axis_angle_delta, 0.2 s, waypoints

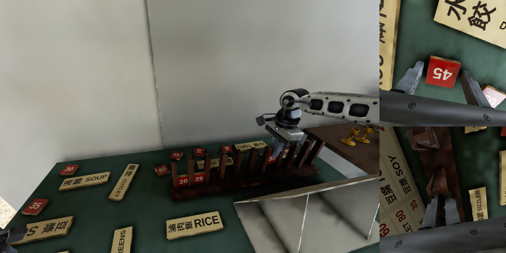R 475 -420 132, 0 1 -100, 100 -3 0, 9. L 328 386 14, 0 0 -100, -100 -6 0, 66. Base. Camera 128 -19 499, 84 -18 -51, -21 -98 0

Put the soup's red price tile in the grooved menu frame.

right position: 0.0 0.0 -4.4; rotation: -0.01 -0.52 -0.85 0.2; gripper: 0.0
left position: 0.0 0.0 0.0
base: 0.0 0.0 0.0
